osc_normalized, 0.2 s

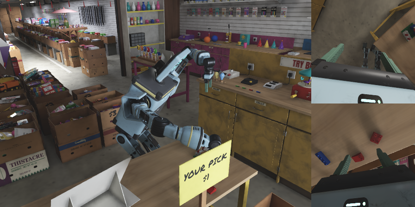R 631 -407 79, 0 0 -100, 71 71 0, 78. L 433 248 363, 1 0 -100, 0 -100 0, 110. Base. Camera 842 -1535 984, -41 83 -38, 90 43 -4

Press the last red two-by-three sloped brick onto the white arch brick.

[0.047, -0.204, -0.072, 0.006, 0.006, 0.261, -0.41, 0.000, 0.000, 0.000, 0.000, 0.000, 0.000, -1.00, 0.000, 0.000, 0.000]
